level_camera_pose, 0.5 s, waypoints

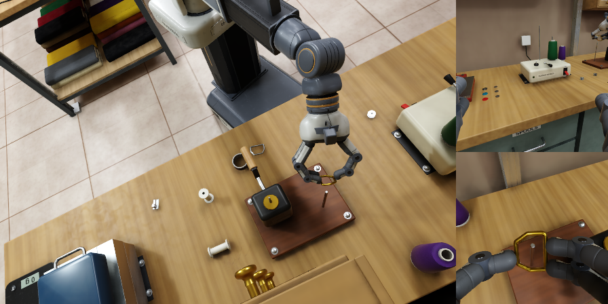R 68 602 196, 0 70 -72, -100 -5 -5, 26, tips 0 -23 130, 12 20 131, -12 20 131. L 462 575 926, 5 7 -100, -99 9 -5, 126, tips 0 75 145, 12 -74 147, -12 -74 147. Camera 779, -21 88 42, 97 23 0
R517650299500570428400495495026t500500500i500500500m500500500 L615644482505507400401509495126t500500500i500500500m500500500

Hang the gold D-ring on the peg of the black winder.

R516652296499568427400500501011t500507497i500495498m500495498
